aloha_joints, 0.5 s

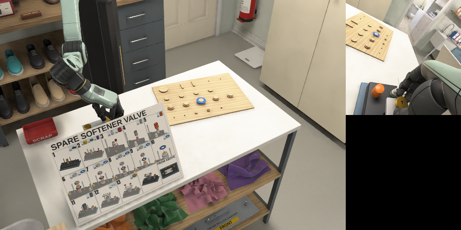R joints -21 41 77 38 -106 -65, 609 339 155, -1 0 -100, -18 98 0, 22, tips 19 35 148, 32 76 150, 8 76 150, -14 50 69. Torso joints 631. Base. Camera 1536 791 1042, -73 -16 -66, -20 98 -1
[-0.372, 0.709, 1.341, 0.661, -1.849, -1.128, 0.19, 0.019, 0.035, 0.148, 0.032, 0.076, 0.150, 0.008, 0.076, 0.150, -0.014, 0.050, 0.069, 0.631, 0.000, 0.000, 0.000]

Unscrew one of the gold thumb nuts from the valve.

[-0.456, 0.501, 1.727, 0.273, -1.633, -0.367, 0.30, 0.020, 0.030, 0.148, 0.031, 0.083, 0.149, 0.008, 0.083, 0.150, -0.014, 0.048, 0.076, 0.631, 0.000, 0.000, 0.000]
